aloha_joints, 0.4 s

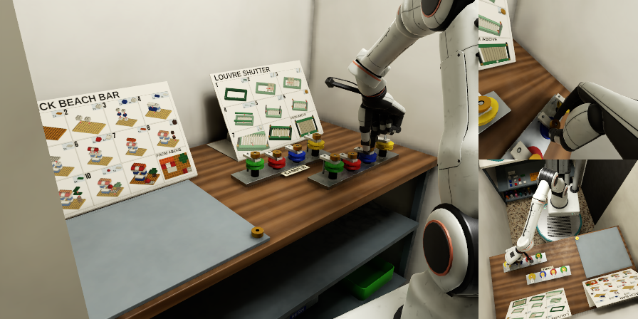R joints 27 22 98 -52 43 59, 614 -369 894, 0 0 -100, 37 -93 1, 9, tips 20 45 177, 23 88 178, 9 63 99, -14 59 88, -31 58 80. Torso joints 427. Base. Camera -155 471 1330, 81 -41 -41, -45 -89 -1
[0.478, 0.392, 1.710, -0.916, 0.753, 1.022, 0.07, 0.020, 0.045, 0.177, 0.023, 0.088, 0.178, 0.009, 0.063, 0.099, -0.014, 0.059, 0.088, -0.031, 0.058, 0.080, 0.427, 0.000, 0.000, 0.000]

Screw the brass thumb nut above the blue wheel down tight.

[0.478, 0.392, 1.709, -0.916, 0.755, 1.021, 0.11, 0.017, 0.042, 0.176, 0.026, 0.093, 0.177, 0.009, 0.063, 0.098, -0.014, 0.059, 0.088, -0.030, 0.058, 0.080, 0.427, 0.000, 0.000, 0.000]
